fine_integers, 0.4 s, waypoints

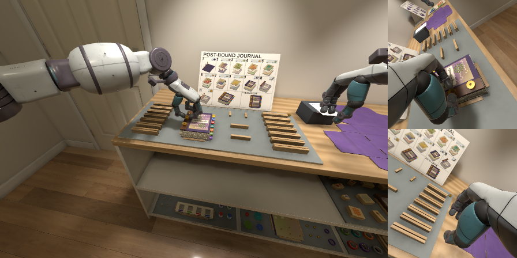R 742 -351 172, 0 0 -100, 100 0 0, 40, tips 22 28 153, 30 88 154, 6 88 154. L 796 143 60, 0 5 -100, -14 99 5, 4, tips 25 -40 133, 27 -73 135, 8 -56 79. Base. Camera 266 16 413, 78 15 -61, 18 -98 0
74201,-35146,17222,-22246,-22153,-40,3986,2173,2756,15255,3009,8806,15419,630,8759,15434,79618,14348,5974,-2147,31261,747,450,2495,-3956,13256,2678,-7331,13507,841,-5561,7875,0,0,0

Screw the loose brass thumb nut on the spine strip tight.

74152,-35152,17262,-22249,-22155,-44,3994,2181,2766,15257,3011,8801,15422,632,8768,15433,79559,14528,6484,-10877,29570,672,825,2492,-3614,13253,2621,-7735,13518,842,-5512,8070,13,-12,2
